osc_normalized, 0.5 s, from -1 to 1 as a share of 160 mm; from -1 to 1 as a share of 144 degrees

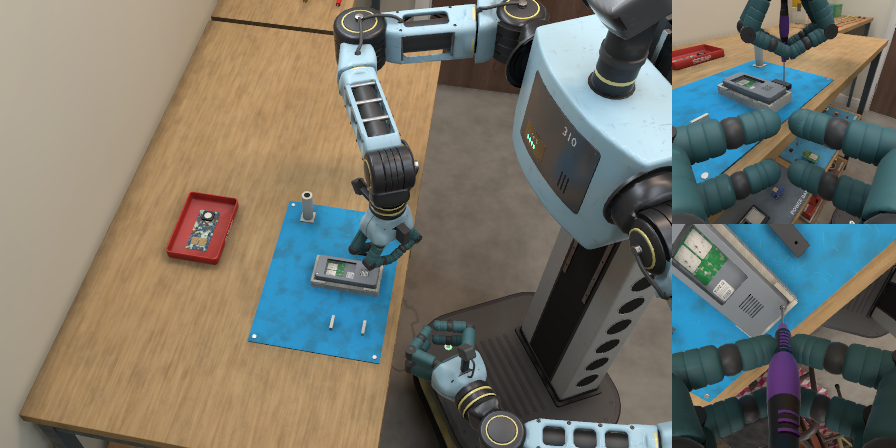R 389 -12 77, -2 2 -100, -96 -28 1, 3, tips 18 -10 107, 19 9 108, -19 5 109, -19 -4 109. L 375 142 77, 11 -99 -12, -99 -11 0, 3, tips 19 10 109, 19 -10 109, -19 -10 109, -19 10 109. Base. Camera 707 680 1135, -19 -59 -79, -95 31 0

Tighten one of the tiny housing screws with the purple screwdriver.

[0.103, -0.046, 0.000, -0.004, 0.001, -0.405, 1.00, 0.000, 0.000, 0.000, 0.000, 0.000, 0.000, 0.000, 0.000, 0.000, 0.000, 0.000, 0.000, 0.000, 0.000, 0.000, 0.000, 0.000, 0.000, 0.94, 0.000, 0.000, 0.000, 0.000, 0.000, 0.000, 0.000, 0.000, 0.000, 0.000, 0.000, 0.000, 0.000, 0.000, 0.000]
